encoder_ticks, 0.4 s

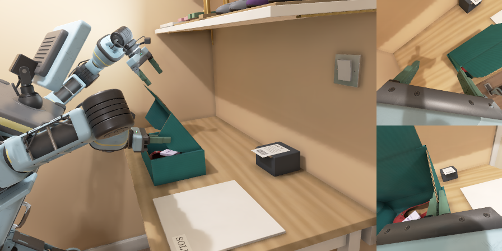R joints 148 22 -118 130 -157 96 122, 555 -83 161, 98 -3 -20, -3 -100 -3, 2. L joints 153 43 -81 90 -88 94 0, 592 240 340, 53 -9 -84, -65 -68 -34, 94. Torso joints 310. Base. Camera 374 -1034 504, 25 92 -30, 95 -29 -9
3729,2297,708,3532,263,3136,3432,2,3790,2540,1127,3071,1042,3114,2049,94,310,0,0,2048

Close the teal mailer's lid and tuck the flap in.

3729,2297,710,3531,269,3136,3432,0,3799,2429,1125,2940,1067,3168,1841,94,310,0,0,2048
